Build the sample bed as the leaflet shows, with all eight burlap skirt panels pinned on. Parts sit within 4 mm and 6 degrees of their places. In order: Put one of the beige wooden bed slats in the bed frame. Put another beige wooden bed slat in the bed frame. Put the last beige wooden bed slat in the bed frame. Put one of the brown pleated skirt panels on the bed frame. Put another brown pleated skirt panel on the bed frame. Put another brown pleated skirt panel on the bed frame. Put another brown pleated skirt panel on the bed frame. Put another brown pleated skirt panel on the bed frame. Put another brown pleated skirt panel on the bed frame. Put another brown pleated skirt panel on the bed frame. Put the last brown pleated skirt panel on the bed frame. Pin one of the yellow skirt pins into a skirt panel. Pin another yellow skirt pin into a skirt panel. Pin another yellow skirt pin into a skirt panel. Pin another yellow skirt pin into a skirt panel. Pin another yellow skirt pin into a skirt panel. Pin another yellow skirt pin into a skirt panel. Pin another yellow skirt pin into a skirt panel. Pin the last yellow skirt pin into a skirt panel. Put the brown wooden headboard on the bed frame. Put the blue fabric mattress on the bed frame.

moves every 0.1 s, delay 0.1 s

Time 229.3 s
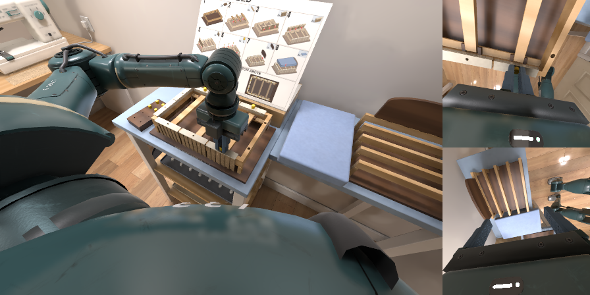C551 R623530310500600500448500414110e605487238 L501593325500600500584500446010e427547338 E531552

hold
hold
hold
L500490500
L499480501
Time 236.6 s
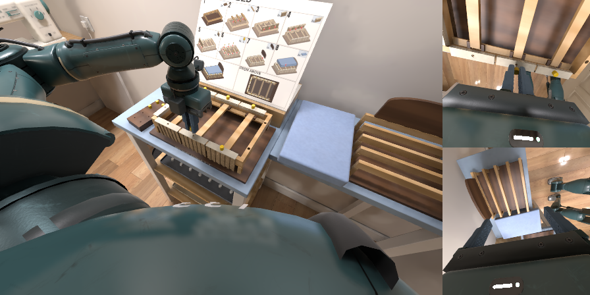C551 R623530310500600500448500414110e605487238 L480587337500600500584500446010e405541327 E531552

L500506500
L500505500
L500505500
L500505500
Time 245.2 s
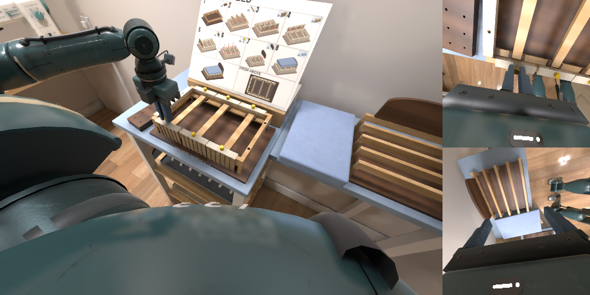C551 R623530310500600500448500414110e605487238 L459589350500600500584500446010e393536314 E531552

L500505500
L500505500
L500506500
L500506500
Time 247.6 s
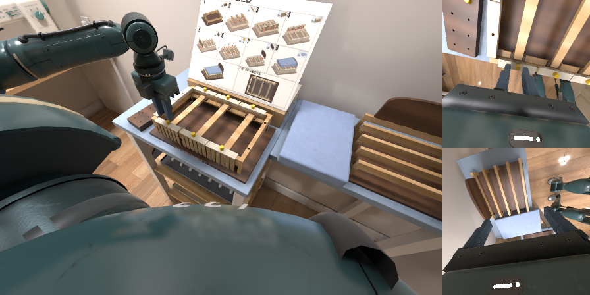C551 R623530310500600500448500414110e605487238 L458586352500600500584500446024e393536314 E531552

L484496542
L482500546
L482502545
L484505540
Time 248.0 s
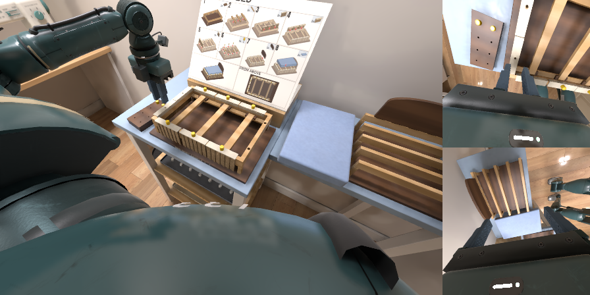C552 R623530310500600500448500414110e605487238 L452584369500600500584500446024e396538318 E531552

L487508534500499500500
L489513528
L491518524
L493523519
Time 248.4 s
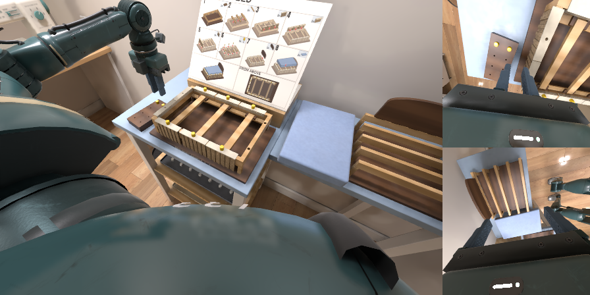C552 R623530310500600500448500414110e605487238 L446588383500600499585499447024e401540322 E531552

L494527514
L497528508
L498525504
L499515501
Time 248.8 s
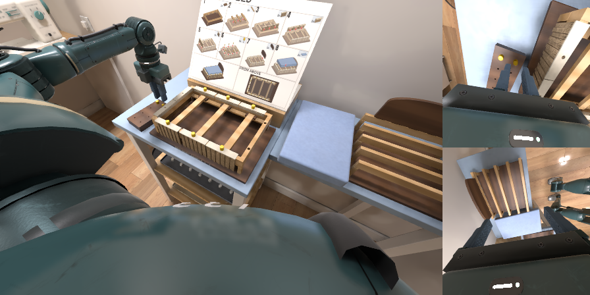C552 R623530310500600500448500414110e605487238 L444599388500600499585500447024e404543325 E531552

L500505500
hold
hold
L500505500
L500511500
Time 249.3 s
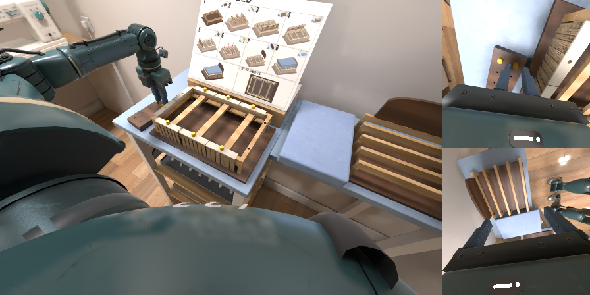C551 R623530310500600500448500414110e605487238 L444602388500600500585500447024e404544325 E531552

L500513500
L500512500
L500507500
hold
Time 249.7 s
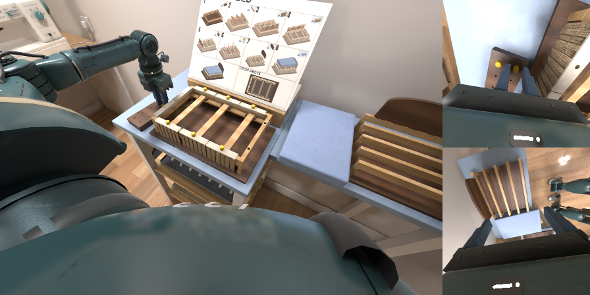C552 R623530310500600500448500414110e605487238 L444606388500600500585500447024e404546325 E531552

hold
L499500500500500500476
hold
hold
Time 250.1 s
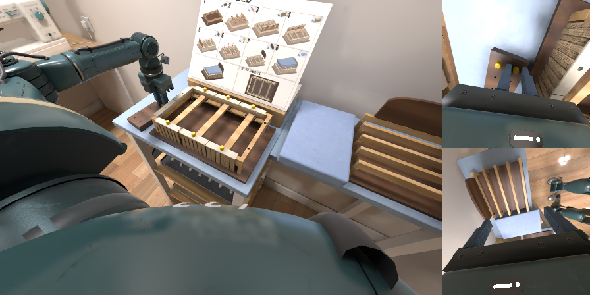C551 R623530310500600500448500414110e605487238 L444607388500600500585500447017e404546325 E531552

hold
hold
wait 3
L501488500
L501475500
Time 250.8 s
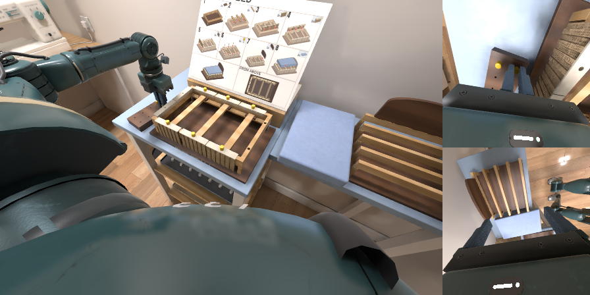C551 R623530310500600500448500414110e605487238 L444607388500600500585500447010e404546325 E531552

L502465501e500489502
L503463500
L506464501
L510469501
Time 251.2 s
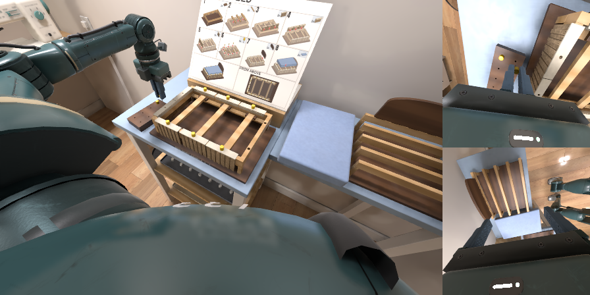C551 R623530310500600500448500414110e605487238 L445594389500600500585500447010e404542325 E531552

L515475501
L519480501
L523487502
L526492502
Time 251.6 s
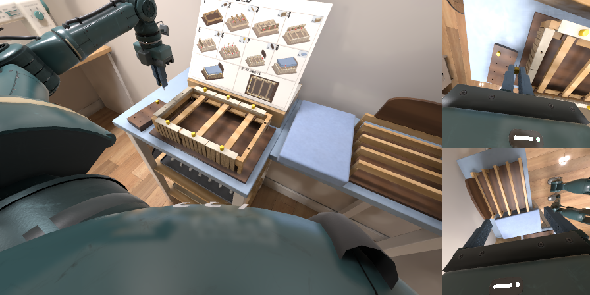C551 R623530310500600500448500414110e605487238 L451583389500600500585500447010e407541328 E531552

L529499502
L528505502
L522512502
L513515501
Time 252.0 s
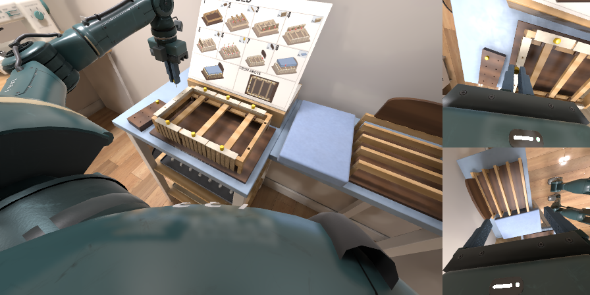C551 R623530310500600500448500414110e605487238 L462581390500600500585500447010e415542333 E531552

L505511500
hold
L500501500
hold
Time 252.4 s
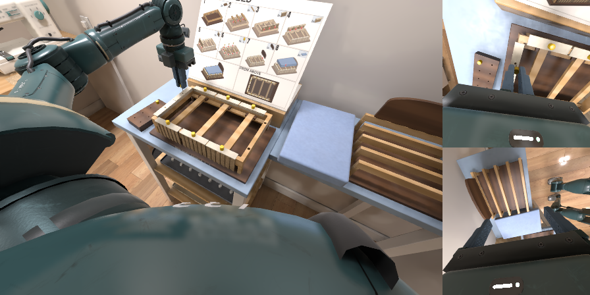C551 R623530310500600500448500414110e605487238 L465586390500600500585500447010e417543334 E531552

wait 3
L499500502
L499502502
L500504501
L500505500
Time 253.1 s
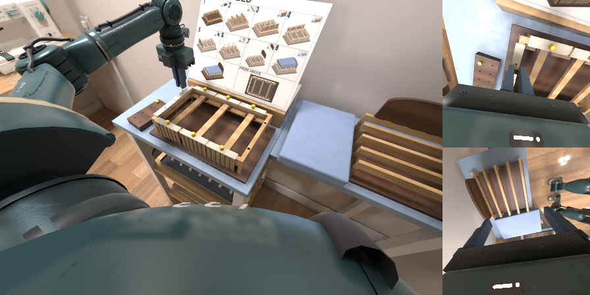C551 R623530310500600500448500414110e605487238 L465586391500600500585500447010e417544334 E531552

L500505500
L500506500
L500506500
L500505500
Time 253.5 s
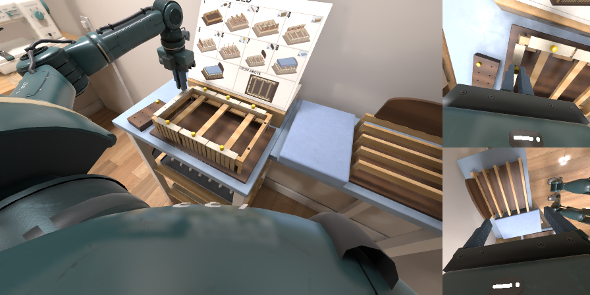C551 R623530310500600500448500414110e605487238 L465588391500600500585500447010e417544334 E531552

L500505500
L500506500
L500506500
L500506500
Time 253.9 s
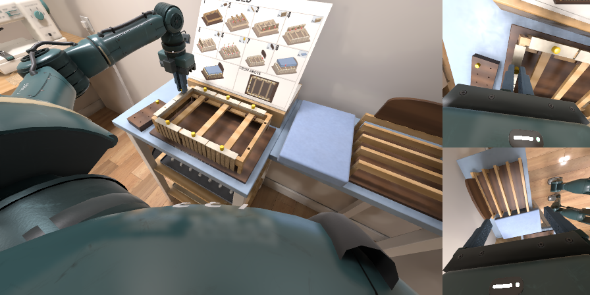C551 R623530310500600500448500414110e605487238 L465591391500600500585500447010e416545333 E531552

L500505501
L500504501
hold
hold
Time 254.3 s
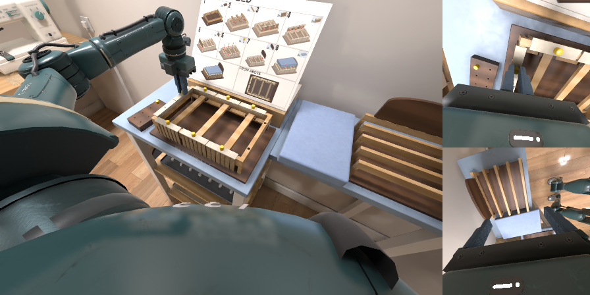C551 R623530310500600500448500414110e605487238 L465593391500600500585500447010e417546333 E531552

L500501500
hold
hold
hold
L500500500
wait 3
L500500500500500500514
hold
hold
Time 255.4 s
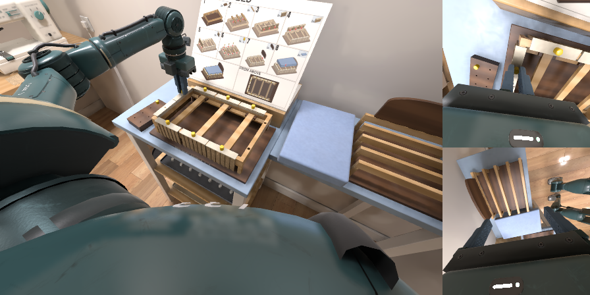C551 R623530310500600500448500414110e605487238 L465592391500600500585500447015e416546333 E531552

hold
hold
hold
L500491500
L498482500
